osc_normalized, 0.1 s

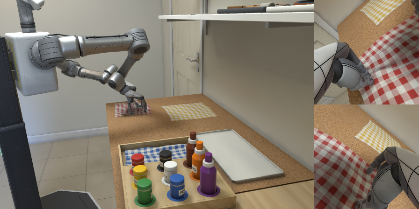R 566 -98 18, 5 -2 -100, 90 -42 5, 47, tips 11 6 134, 16 92 135, 7 47 80, -10 44 71. L 620 95 24, -2 1 -100, -91 42 2, 0, tips 18 -47 134, 17 -60 137, 7 -48 68, -11 -47 60. Base. Camera -193 -1450 568, 52 79 -32, 82 -56 -4

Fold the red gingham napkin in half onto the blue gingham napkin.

[0.000, 0.000, 0.000, 0.000, 0.000, 0.000, 0.10, 0.002, 0.017, 0.000, 0.000, 0.000, 0.000, 0.000, 0.000, 0.000, 0.000, 0.000, 0.000, 0.000, 0.000, 0.000, 0.000, 0.000, 0.000, 1.00, 0.000, 0.000, 0.000, 0.000, 0.000, 0.000, 0.000, 0.000, 0.000, 0.000, 0.000, 0.000, 0.000, 0.000, 0.000]
